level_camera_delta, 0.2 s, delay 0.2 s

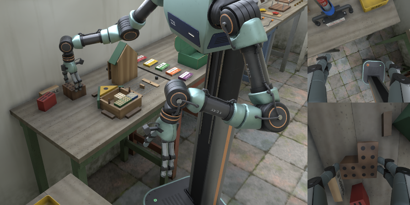R -412 886 1457, 1 100 0, 72 0 -70, 87, tips 0 -54 146, 12 51 147, -12 51 147. L 28 721 750, -23 97 -11, -44 0 90, 126, tips 0 75 145, 12 -74 147, -12 -74 147. Base. Camera 1801, 2 56 83, 100 -3 0

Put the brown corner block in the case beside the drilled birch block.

R499500501500500500480t500533496i500472497m500472497 L500500500 B500500500
